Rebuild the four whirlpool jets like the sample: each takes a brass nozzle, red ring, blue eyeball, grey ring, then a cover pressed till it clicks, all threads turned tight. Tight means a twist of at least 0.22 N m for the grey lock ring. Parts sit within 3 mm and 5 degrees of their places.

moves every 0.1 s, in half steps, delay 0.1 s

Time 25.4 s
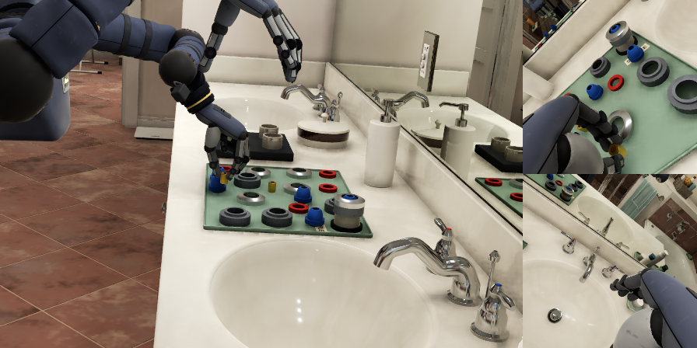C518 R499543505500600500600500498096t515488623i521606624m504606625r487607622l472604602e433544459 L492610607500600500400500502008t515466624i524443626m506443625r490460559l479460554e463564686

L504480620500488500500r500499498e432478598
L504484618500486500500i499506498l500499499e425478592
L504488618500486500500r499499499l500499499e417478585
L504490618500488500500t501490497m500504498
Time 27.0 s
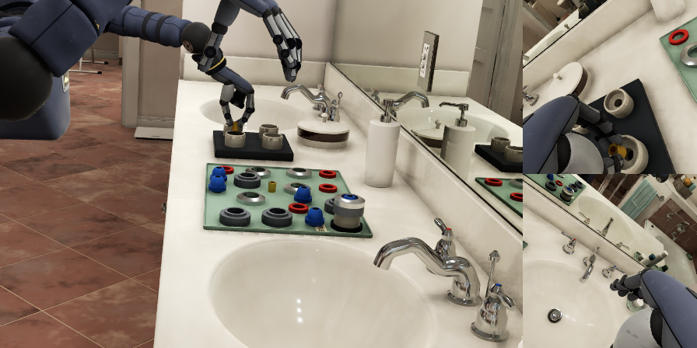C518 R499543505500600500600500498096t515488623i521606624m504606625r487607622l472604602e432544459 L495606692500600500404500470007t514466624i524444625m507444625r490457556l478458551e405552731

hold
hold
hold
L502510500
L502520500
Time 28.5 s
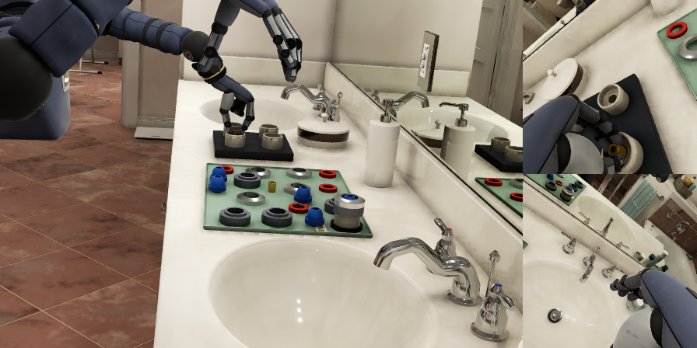C518 R499543505500600500600500498096t515488623i521606624m504606625r487607622l472604602e432544459 L496611692500600500404500470007t514466624i524444625m507444625r490457556l478458551e405554730

L500500500500502500500t500501500i500498500m500498500
Lt500502500i500497500m500497500
Lt500502500m500497500
L500498500500502500500
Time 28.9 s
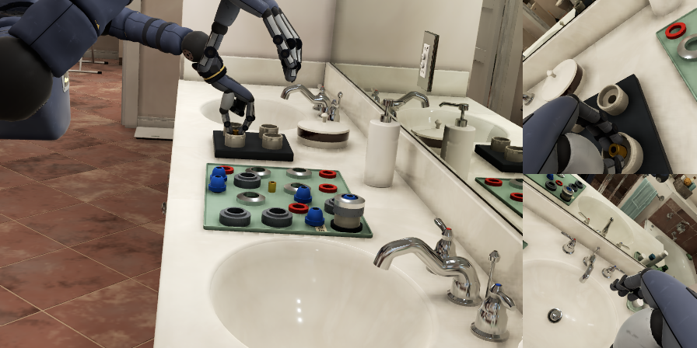C518 R499543505500600500600500498096t515488623i521606624m504606625r487607622l472604602e432544459 L496611692500600500404500471011t515468624i524443625m507442625r490457556l478458551e405554730

Lt500503500i500498500m500497500
L500496500i500498500
L500492500
L500486498500502500500
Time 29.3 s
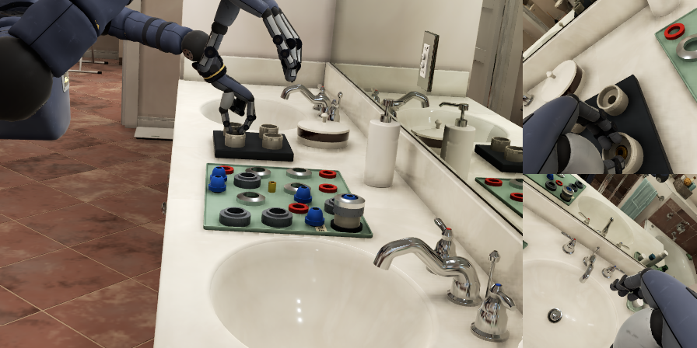C518 R499543505500600500600500498096t515488623i521606624m504606625r487607622l472604602e432544459 L496610692500600500404500472014t515469624i524440625m507440625r490457556l478458551e405554730

L504482484500504500500t500499500i500498500m500499500r500502502l500501502
L511482463500508500500t500498500r500501504l500501503
L519488436500520500500r500502507l501503504
L526498413500534500500l501502505
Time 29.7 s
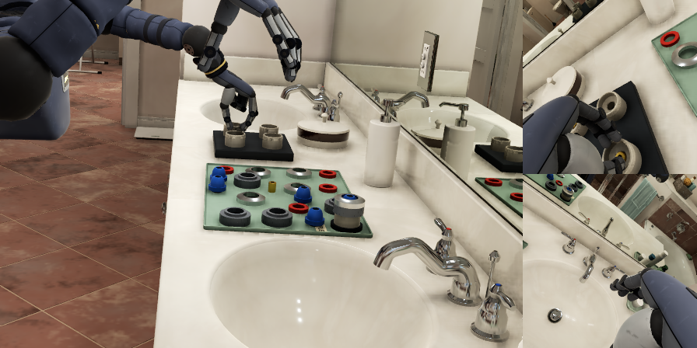C518 R499543505500600500600500498096t515488623i521606624m504606625r487607622l472604602e432544459 L497607688500600500403500475016t515470624i524438625m507438625r490458558l478459552e407553730

L533506392500546500500r500500504l500500503e570508479
L535510382500552500500r500500502l500500503e581504471
L537512376500552500500r500500502l500500503
L538516374500552500500l500500502
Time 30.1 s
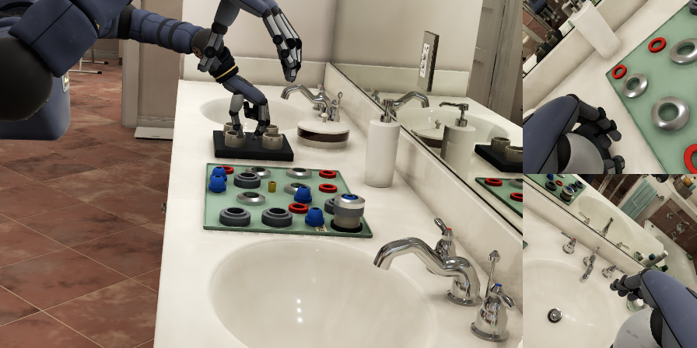C518 R499543505500600500600500498096t515488623i521606624m504606625r487607622l472604602e433544459 L504607666500600500400500506016t515469624i524438625m507438625r490459564l478460557e422555726

L536518374498554500500r500500502l501500502
L535518378498554500500r500501501
L534516390498548498500r500501501e575508440
L530516401498542498500
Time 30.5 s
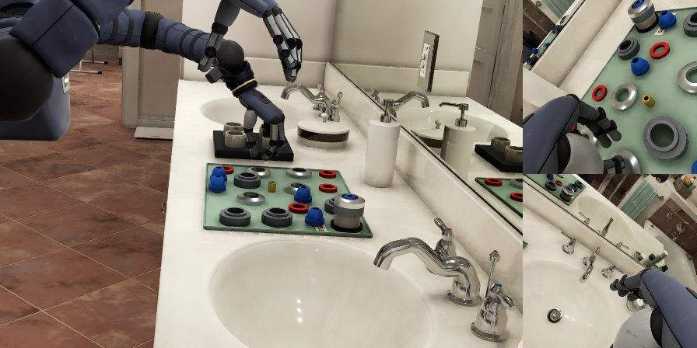C518 R499543505500600500600500498096t515488623i521606624m504606625r487607622l472604602e433544459 L512611639499600500411499545016t515469624i524438625m507438625r490459566l479461560e441559714

L523516422500534500500
L514514445500524500500
L508508473498512498500
hold
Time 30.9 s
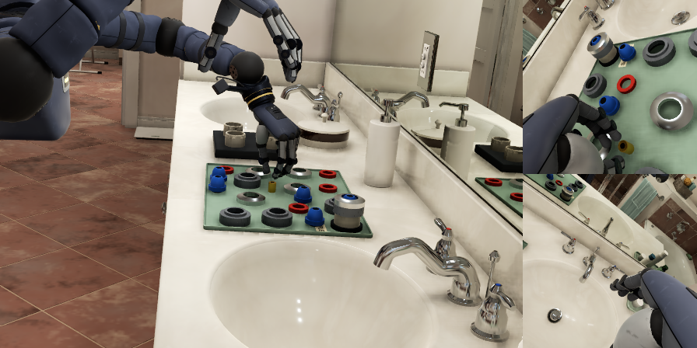C518 R499543505500600500600500498096t515488623i521606624m504606625r487607622l472604602e432544459 L517615622499600501425499566016t515469624i524438625m507438625r490460566l479461560e452560703

hold
L498498502500500500500
hold
L500502500t500503500i500497500m500497500
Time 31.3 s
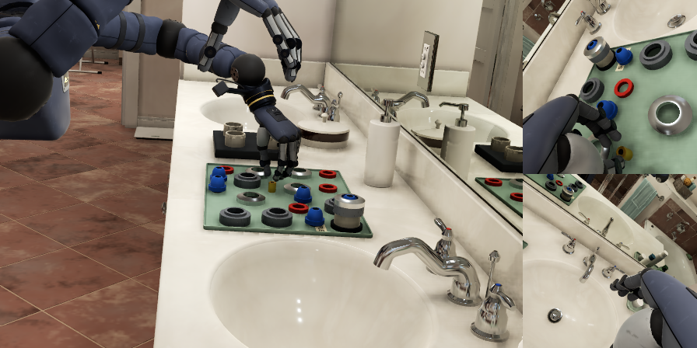C518 R499543505500600500600500498096t515488623i521606624m504606625r487607622l472604602e432544459 L517615621500600500426500568016t515469624i524438625m507438625r490460566l479461560e453561703

L500514500
L500524502
L500522502
L500516500
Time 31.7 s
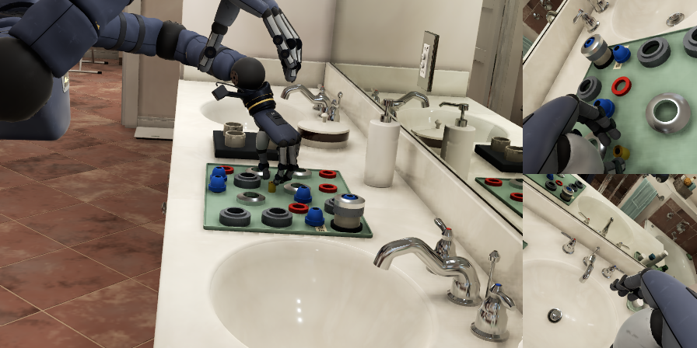C518 R499543505500600500600500498096t515488623i521606624m504606625r487607622l472604602e432544459 L517617621500600500426500568021t514471624i524435625m507435625r490460566l479461560e453562702

hold
hold
L500500502
hold
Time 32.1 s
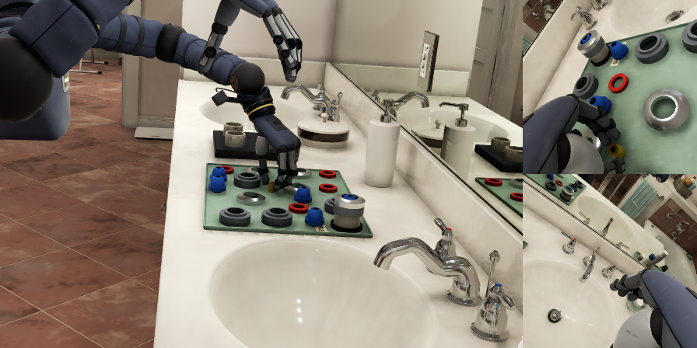C518 R499543505500600500600500498096t515488623i521606624m504606625r487607622l472604602e432544459 L517620621500600500426500568021t514471624i524435625m507435625r490460566l479461560e453563702

hold
hold
Lt501495500i500505500m500504500
hold
Li500505500
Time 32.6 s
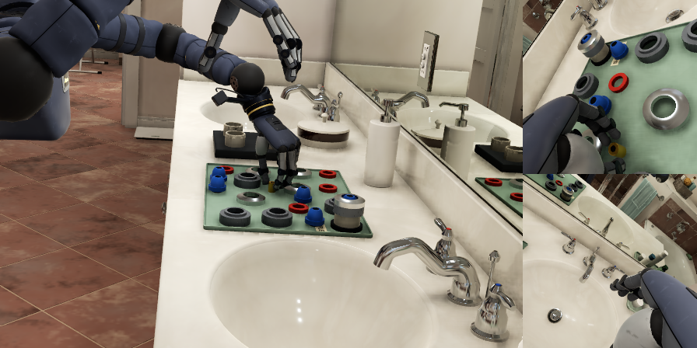C518 R499543505500600500600500498096t515488623i521606624m504606625r487607622l472604602e432544459 L517620621500600500426500568020t515471624i524436625m507436625r490460566l479461560e453563702

Lt500496500i500505500m500504500
Li500505500m500504500
Lt500496500i500505500m500504500
Lt500498499i499501499m499500500
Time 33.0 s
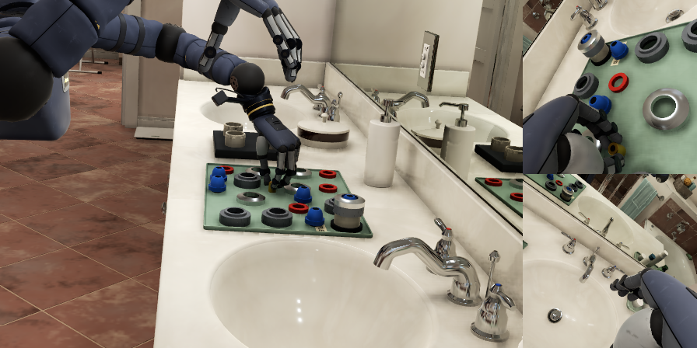C518 R499543505500600500600500498096t515488623i521606624m504606625r487607622l472604602e432544459 L517620621500600500426500568010t515466624i524442626m507441625r490460566l479461560e453563702

Lt501493498i499502499m499501499r500500499l500500499
Lt501489496i499504498m499503498r500500497l500500497
Li499506498m500504498
L500494502t501490497i499507498m500505498r500500497l501500497
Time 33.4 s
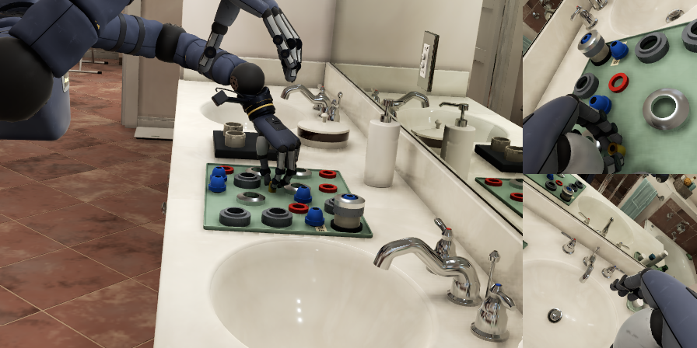C518 R499543505500600500600500498096t515488623i521606624m504606625r487607622l472604602e432544459 L517620621500600500426500568008t515465624i524442626m506441625r490460565l479461559e453563702

L501484508500498500500r500500497l501499497
L500472526500490500500
L499468548500480500500r500500497l500500498e478478529
L500468573500470500500r500500497l500500498e466476540
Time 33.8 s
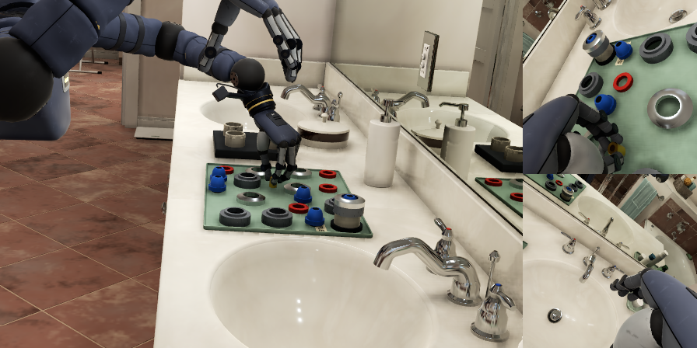C518 R499543505500600500600500498096t515488623i521606624m504606625r487607622l472604602e432544459 L517617624500600500424500565007t515464624i524443626m506441625r490460561l479460555e451562704

L503468597500462500500e455478546
L503472609500458500500r500499497l500499498e447482549
L502474613500456500500e445486545
L500480613500456502500e448484539
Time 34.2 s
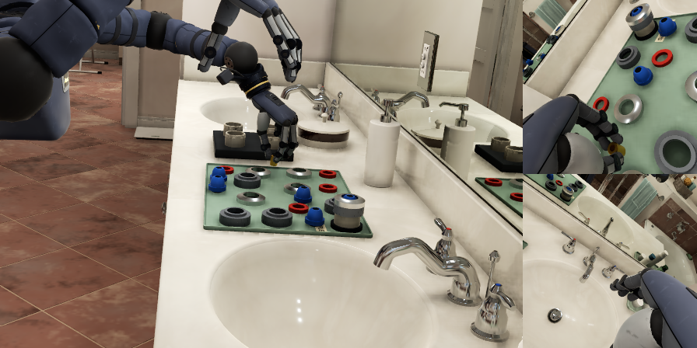C518 R499543505500600500600500498096t515488623i521606624m504606625r487607622l472604602e432544459 L518610643500600500410500543007t515465624i524443626m506442625r490460558l479460553e442557714

L502482613500456502500r499499499l500499499
L504484614500456500500
L504486614502454500500
L501490609502456500500t500490497r500498499
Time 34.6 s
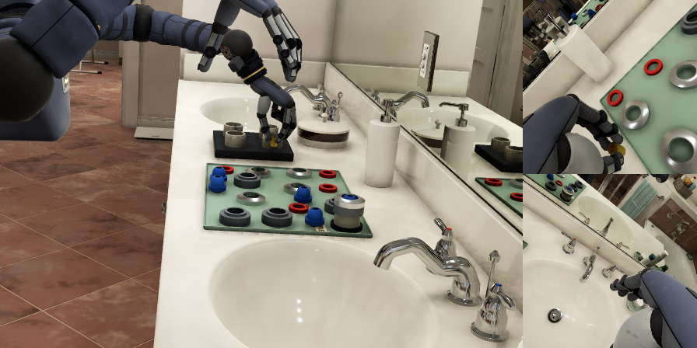C518 R499543505500600500600500498096t515488623i521606624m504606625r487607622l472604602e433544459 L518606667500600499401500511007t515465624i524443626m506442625r490459557l478459551e431554721

L500494599500462500500
L503500583500468500500
L502506561502476500500e487494506
L501508536502484500500
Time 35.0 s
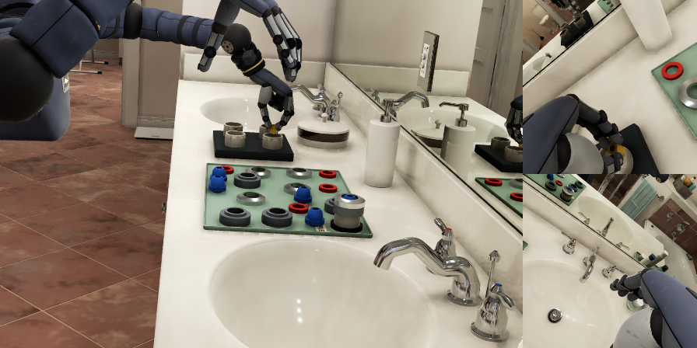C518 R499543505500600500600500498096t515488623i521606624m504606625r487607622l472604602e433544459 L518605689500600499402500482007t515465624i524443626m506441625r490457556l478458551e424554725

L502502516
hold
hold
hold
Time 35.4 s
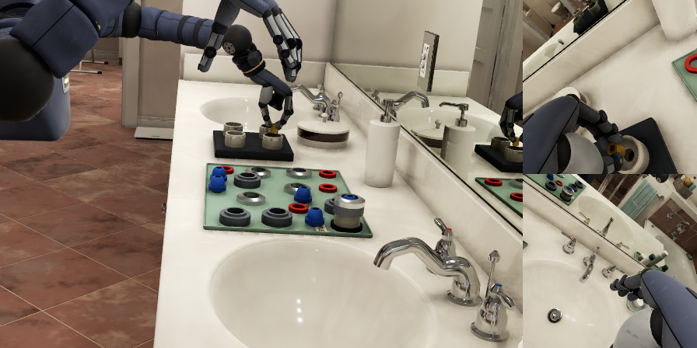C518 R499543505500600500600500498096t515488623i521606624m504606625r487607622l472604602e433544459 L519606694500600500403500475007t514465624i524443626m506441625r490457556l478458551e423553725

L498512498
L499522496
L498522498
L500516500
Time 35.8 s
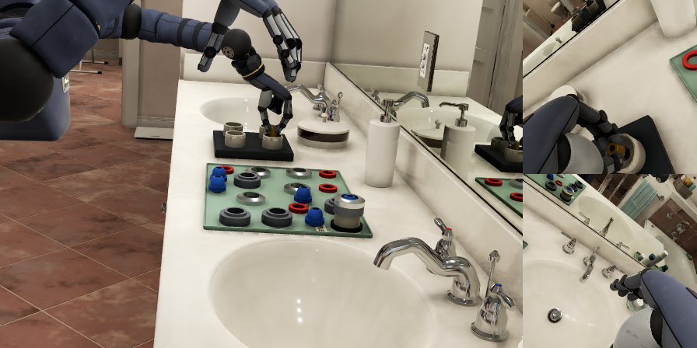C518 R499543505500600500600500498096t515488623i521606624m504606625r487607622l472604602e433544459 L518608693500600500403500475007t514465624i524443626m506441625r490457556l478458551e423554725

L500510500
L500506500
hold
L500502500
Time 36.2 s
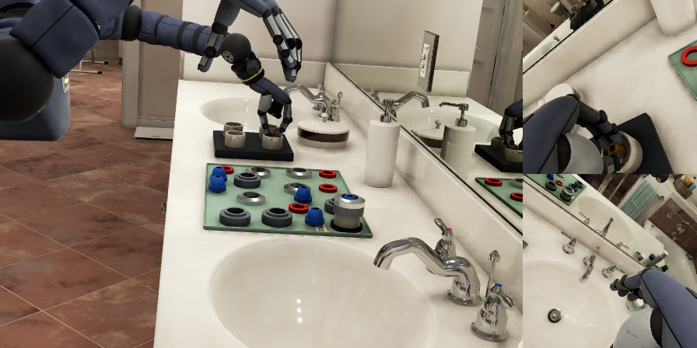C518 R499543505500600500600500498096t515488623i521606624m504606625r487607622l472604602e433544459 L518611694500600500403500475007t514465624i524443626m506441625r490457556l478458551e423555725

hold
hold
Lt501493498i498505498m500503499
L500498500500502500500t500498499i499502499m500501499
Lt500501500i500499500m500499500
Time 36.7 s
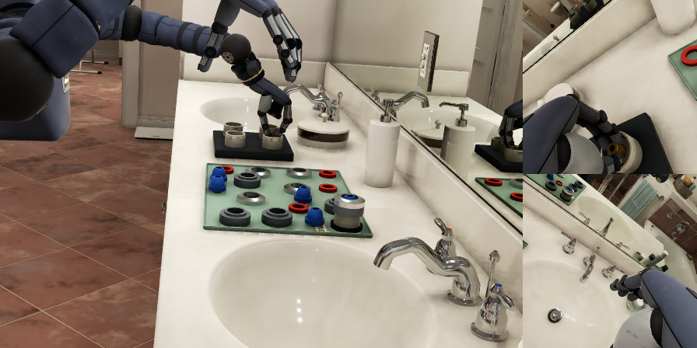C518 R499543505500600500600500498096t515488623i521606624m504606625r487607622l472604602e433544459 L518611693500600500403500475008t514465624i524443625m506441625r490457556l478458551e423555725

Lt500502500i501498500m500498500
Lt500502500i501497500m500497500
L500498500500502500500
hold
